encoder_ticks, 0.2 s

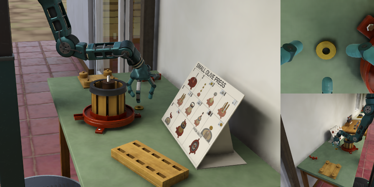R joints 28 11 86 21 -63 145, 472 -172 59, -1 -1 -100, -100 -5 1, 71, tips 0 -52 153, 36 21 149, -33 19 145. Torso joints 764. Base. Camera -128 -1801 723, 32 88 -35, 94 -34 3
2370,2178,3025,2290,1326,3698,71,0,-52,153,36,21,149,-33,19,145,764,0,0,2048

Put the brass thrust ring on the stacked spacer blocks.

2361,2173,2996,2292,1369,3697,59,0,-40,147,32,19,142,-30,17,139,765,0,0,2048
